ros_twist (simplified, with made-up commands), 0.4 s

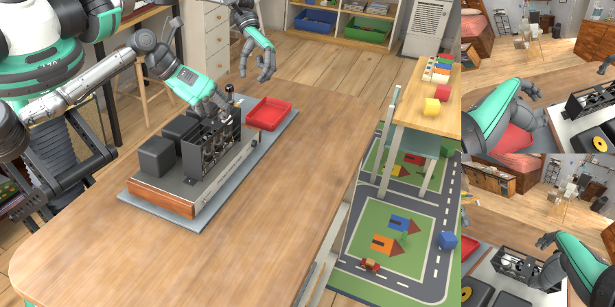R 514 151 219, -3 37 -93, 99 12 2, 69, tips 15 5 124, 24 89 126, 6 89 125, -10 40 66, -22 39 59. L 486 379 206, 7 -57 -82, -99 -12 -1, 40, tips 15 -20 124, 24 -74 125, 6 -74 126, -10 -40 66, -22 -39 59. Base. Camera 1071 -517 738, -47 64 -60, 81 59 0

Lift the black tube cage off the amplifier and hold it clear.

right_twist: {linear: {x: 0.003, y: 0.018, z: -0.090}, angular: {x: -0.02, y: 0.03, z: 0.02}}
right_gripper: {position: 0.069}
right_thumb: {thumb_x: 0.000, thumb_y: 0.000, thumb_z: 0.000}
right_index: {index_x: 0.000, index_y: 0.000, index_z: 0.000}
right_middle: {middle_x: 0.000, middle_y: 0.000, middle_z: 0.000}
right_ring: {ring_x: 0.000, ring_y: 0.000, ring_z: 0.000}
right_little: {little_x: 0.000, little_y: 0.000, little_z: 0.000}
left_twist: {linear: {x: 0.000, y: 0.000, z: 0.000}, angular: {x: 0.00, y: 0.00, z: 0.00}}
left_gripper: {position: 0.040}
left_thumb: {thumb_x: 0.000, thumb_y: 0.000, thumb_z: 0.000}
left_index: {index_x: 0.000, index_y: 0.000, index_z: 0.000}
left_middle: {middle_x: 0.000, middle_y: 0.000, middle_z: 0.000}
left_ring: {ring_x: 0.000, ring_y: 0.000, ring_z: 0.000}
left_little: {little_x: 0.000, little_y: 0.000, little_z: 0.000}
cmd_vel: {linear: {x: 0.000, y: 0.000}, angular: {z: 0.000}}
